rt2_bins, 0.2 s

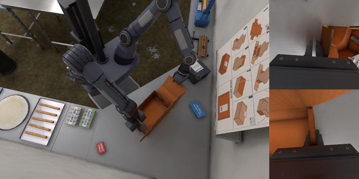R 538 -135 28, 38 2 -93, 7 -100 0, 10. L 512 184 56, 22 -48 -85, 6 -86 50, 9. Base. Camera 649 -256 948, -32 26 -91, 66 75 -2

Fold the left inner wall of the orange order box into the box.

0 128 128 128 128 128 128 235 128 116 138 138 116 135 141 128 128 128
